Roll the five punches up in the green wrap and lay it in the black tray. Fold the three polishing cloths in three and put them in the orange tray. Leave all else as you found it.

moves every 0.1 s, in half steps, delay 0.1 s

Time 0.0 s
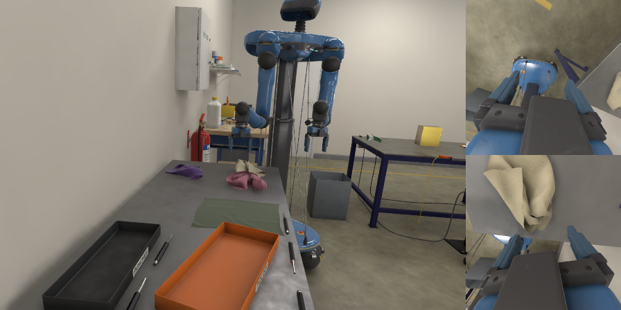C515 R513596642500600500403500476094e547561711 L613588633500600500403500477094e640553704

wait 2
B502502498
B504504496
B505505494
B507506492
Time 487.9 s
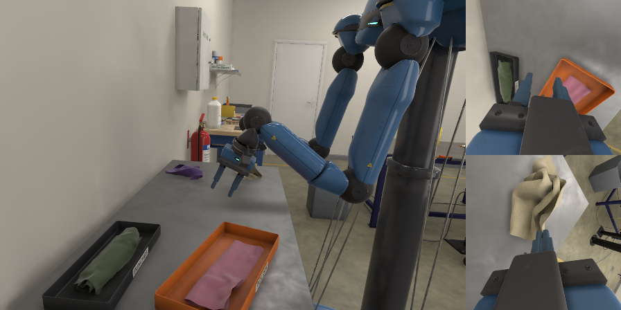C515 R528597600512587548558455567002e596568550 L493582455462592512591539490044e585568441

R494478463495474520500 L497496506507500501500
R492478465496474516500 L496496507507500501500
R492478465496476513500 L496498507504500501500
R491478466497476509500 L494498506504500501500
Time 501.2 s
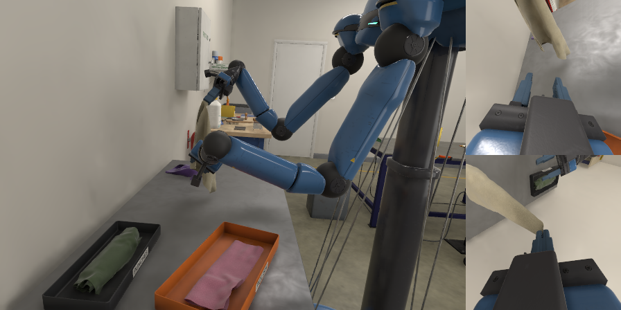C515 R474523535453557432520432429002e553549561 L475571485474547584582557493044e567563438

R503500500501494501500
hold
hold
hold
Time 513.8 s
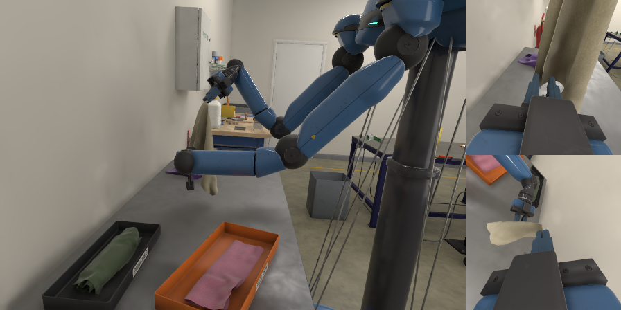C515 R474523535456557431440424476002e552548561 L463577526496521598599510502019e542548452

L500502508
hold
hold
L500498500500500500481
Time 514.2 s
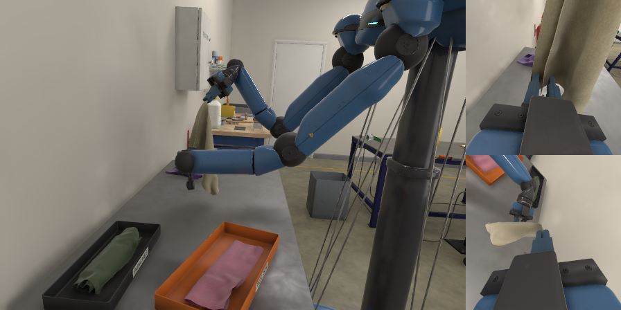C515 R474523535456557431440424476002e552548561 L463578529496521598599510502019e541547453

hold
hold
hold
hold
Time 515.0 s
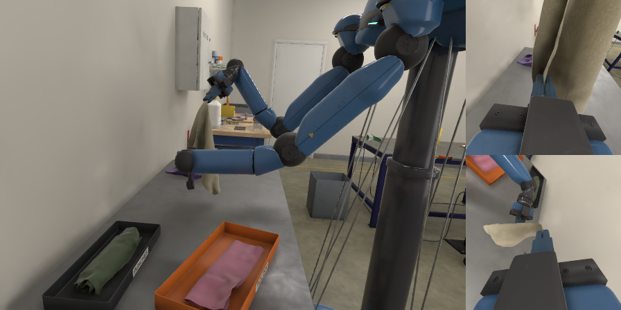C515 R474523535456557431440424476002e552548561 L463578529496521598599510502005e541547453

L500500500
hold
hold
hold
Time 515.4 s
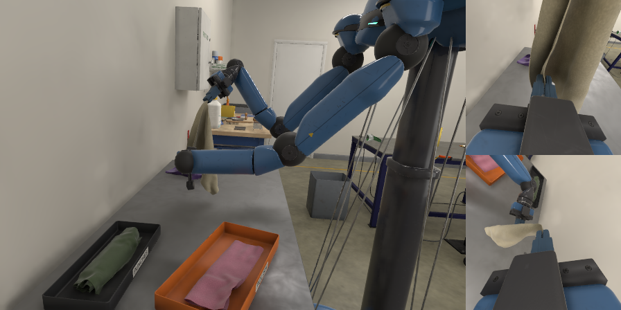C515 R474523535456557431440424476002e552548561 L463578529496521598599510502005e541547453

hold
hold
L501500501
hold
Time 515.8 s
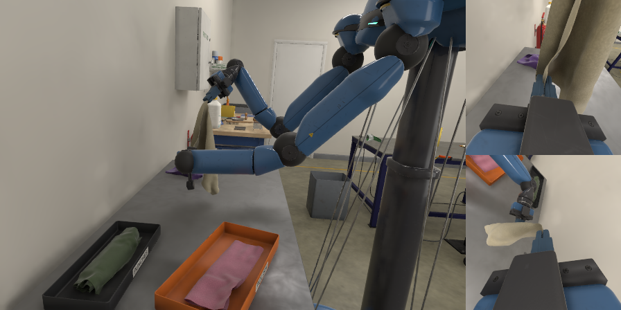C515 R474523535456557431440424476002e552548561 L463578529496521598599510502006e541547453

hold
hold
hold
hold
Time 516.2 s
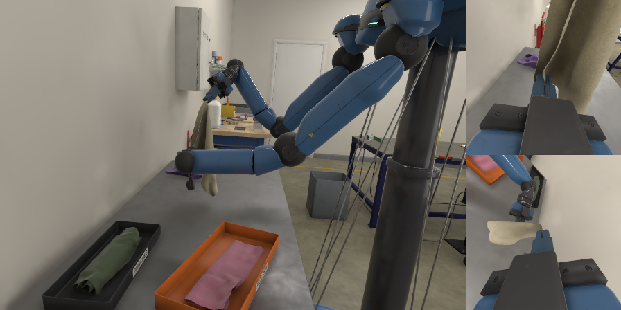C515 R474523535456557431440424476002e552548561 L463578529496521598599510502005e541547453

hold
hold
hold
hold
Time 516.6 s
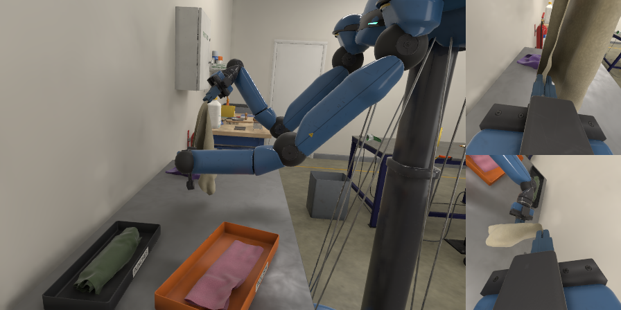C515 R474523535456557431440424476002e552548561 L463578529496521598599510502006e541547453

hold
hold
hold
hold
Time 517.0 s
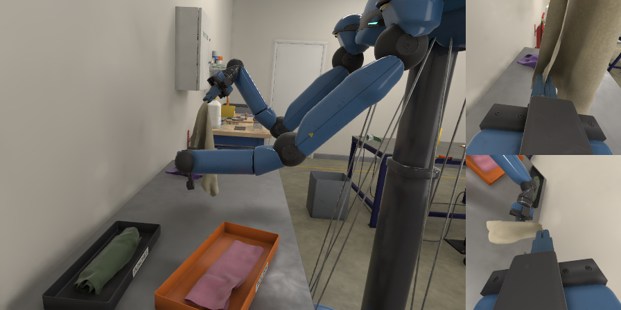C515 R474523535456557431440424476002e552548561 L463578529496521598599510502006e541547453

hold
hold
hold
hold
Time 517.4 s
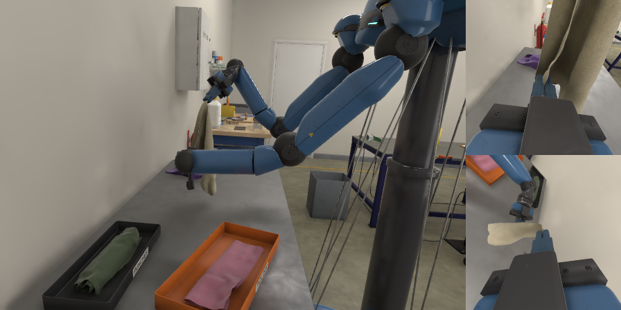C515 R474523535456557431440424476002e552548561 L463578529496521598599510502006e541547453

hold
hold
hold
hold
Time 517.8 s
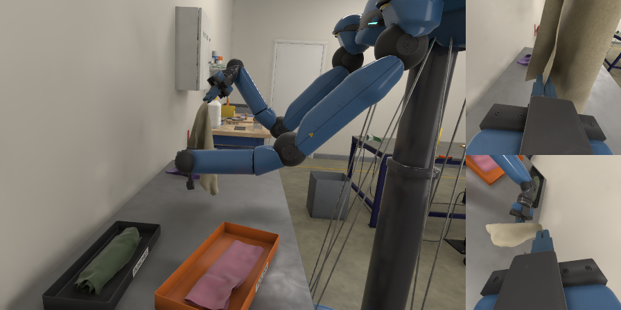C515 R474523535456557431440424476002e552548561 L463578529496521598599510502005e541547453

hold
hold
hold
hold
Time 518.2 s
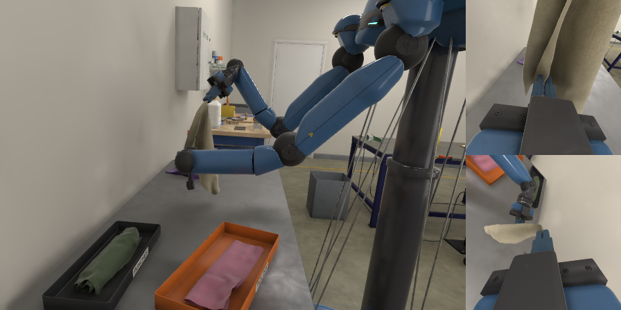C515 R474523535456557431440424476002e552548561 L463578529496521598599510502005e541547453

hold
hold
hold
hold
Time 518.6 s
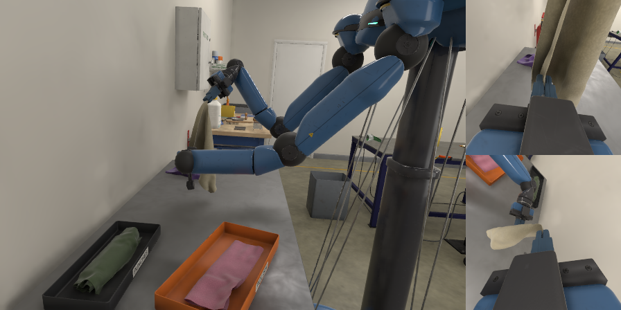C515 R474523535456557431440424476002e552548561 L463578529496521598599510502006e541547453

R500500500499502499500 L500498497499498504500
R500500500499504496500 L498496493496498507500
R501502501497506494500 L500496489492498511500
R501504501496508493500 L500494483489498517500
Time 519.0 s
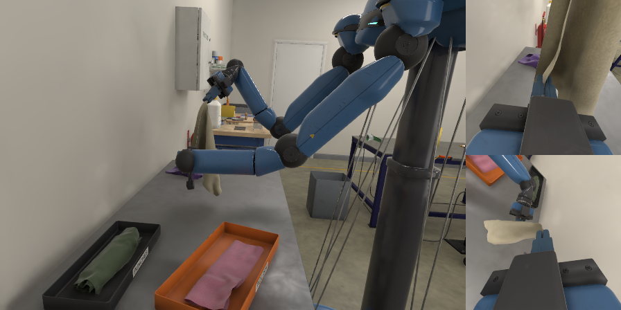C515 R474523535455557431438425477002e552548561 L463578528495523597599514502006e543549452

R500504503493508490500 L500492477486498523500
R497504503493510490500 L498488473484498526500
R496506504493512490500 L497488469482498527500
R497508503493512490500 L495488468481498526500
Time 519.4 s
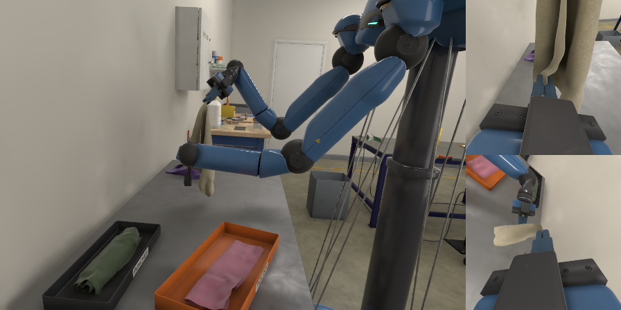C515 R473524536455557432433428484002e552549561 L463576524489531594596529502005e547552451

R499508504493512490500 L495486468481498526500
R499508504494512492500 L497484466479498524500
R496508504497512494500 L499484466478498523500
R496508504497510497500 L498482468479498519500
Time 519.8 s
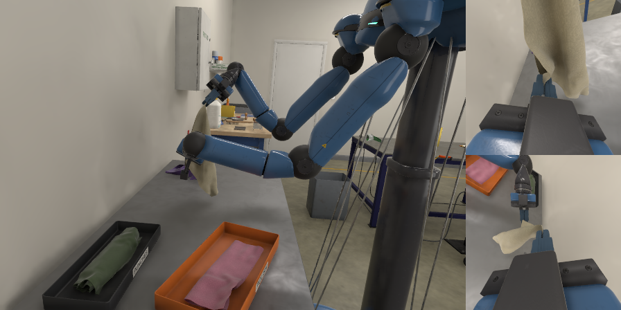C515 R473526536453557433427432494002e554550561 L462573516480542589588547497006e551555449

R496508504499510499500 L499478466478496515500
R496510507501510499500 L499472463478492512500
R496512507504508499500 L499468460478486509500
R494514506506508500500 L499464458476482508500
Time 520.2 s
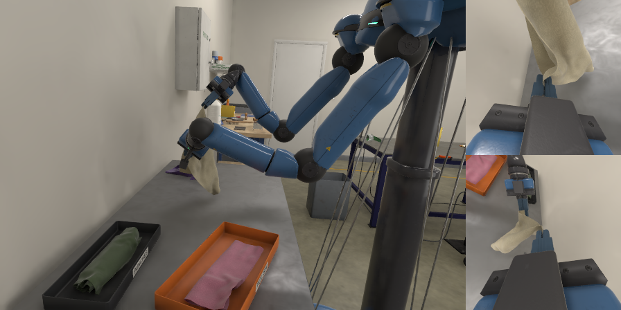C515 R472528538449557436425433500002e556551561 L461568509471553580582557492006e554557447

R493514507508508500500 L501460456473480508500
R493514507508508500500 L501458459473478508500
R494514506506508500500 L501458462475478506500
R494512506504508499500 L501460467476480505500
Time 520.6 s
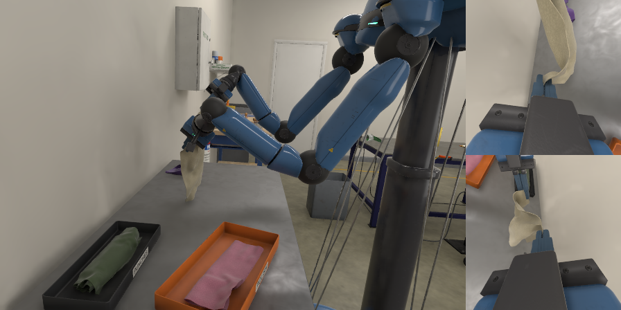C515 R470532539445561443425434501002e557553559 L461559498455566560579561493005e556558448

R494510506504508499500 L501460470477480506500
R494510506504506501500 L501462473476480508500
R494510506504506501500 L501460473475478506500
R494510506503508500500 L501458473475478506500
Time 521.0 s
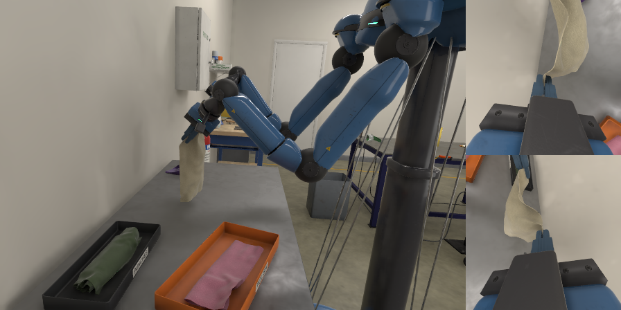C515 R469534541442563448425434503002e558553558 L461551492445572543577563494006e555557450

R493510507503508500500 L502460474475480506500
R494508506503506500500 L502460477476480505500
R496508504503506500500 L502464480479482505500
R496506504503506500500 L501470484482484505500
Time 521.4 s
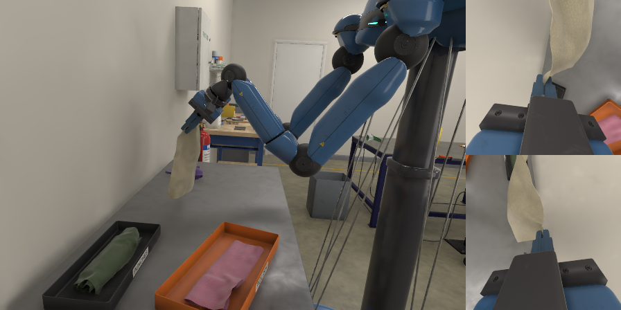C515 R467536542440564452425434505002e559554557 L462542486437575520575565494006e552555456

R497504503 L501478487487488504500
R499502501500502500500 L503486491493492502500
R500502500 L500492497
L500496500497500500500
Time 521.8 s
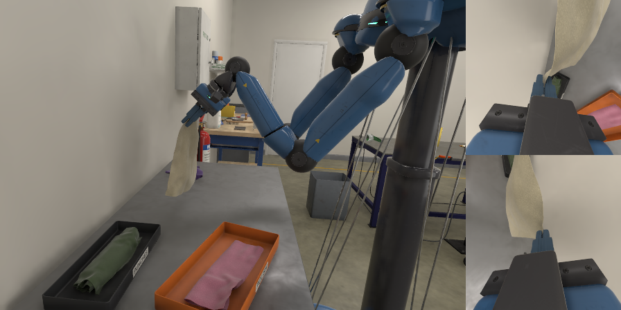C515 R466537543438565455426433506002e559554557 L462538483433574506574567495006e551553459

L500500500
hold
hold
hold
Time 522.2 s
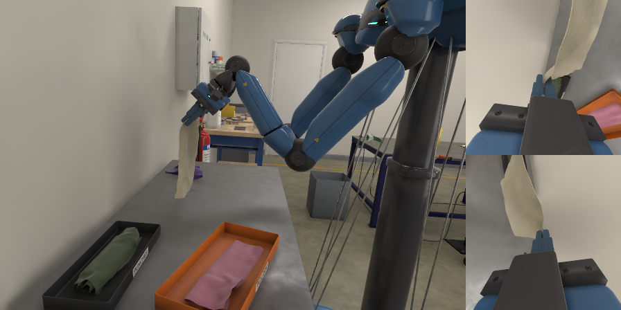C515 R466538543438565455426434506002e559554557 L462537483433574505574567494006e550553459

hold
hold
hold
hold
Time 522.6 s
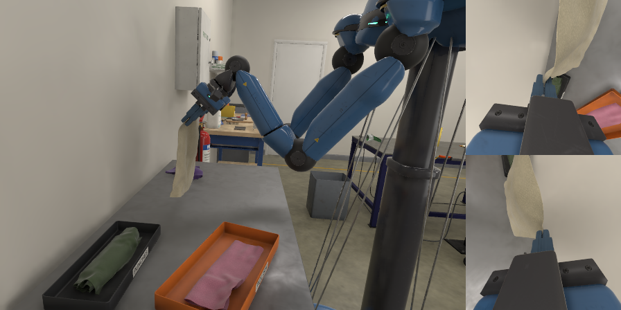C515 R467537543438565455426433506002e560554557 L462537483433574505574567494006e550553459

hold
hold
hold
hold
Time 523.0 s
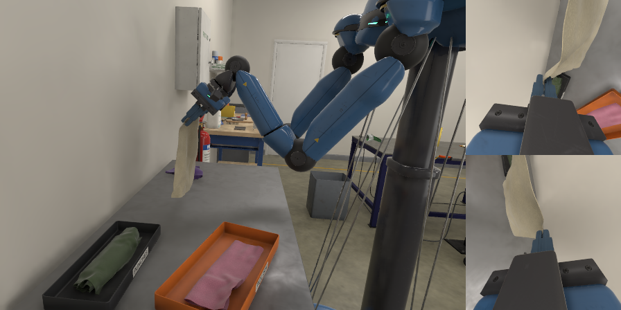C515 R466537543438565455426433506002e559554557 L462537483433574505574567494006e550553459

hold
hold
hold
hold
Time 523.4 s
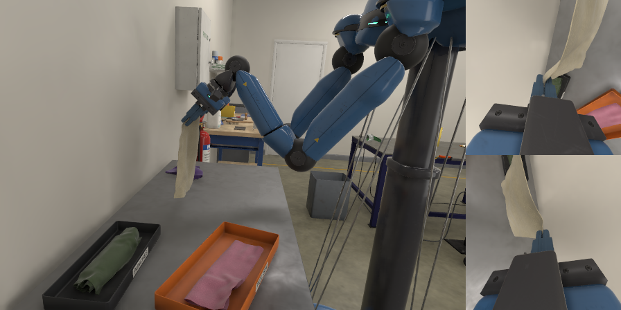C515 R466537543438565455426433506002e559554557 L462537483433574505574567494006e550553459

hold
hold
hold
hold
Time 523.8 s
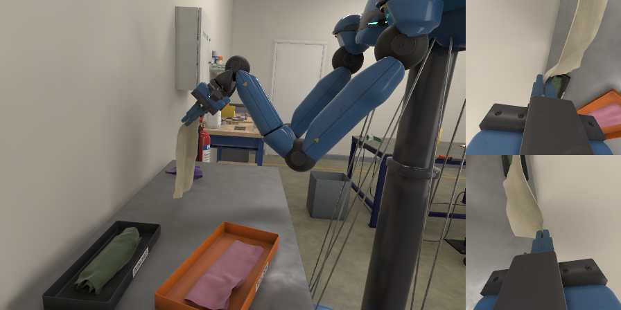C515 R467537543438565455426433506002e559554557 L462537483433574505574567494006e550553459

hold
hold
hold
hold
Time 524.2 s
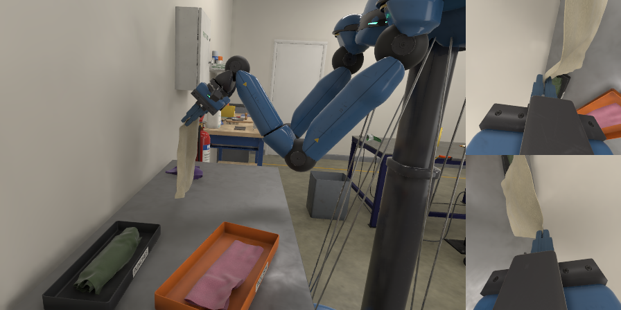C515 R466537543438565455426433506002e559554557 L462537483433574505574567494006e550552459

hold
hold
hold
hold
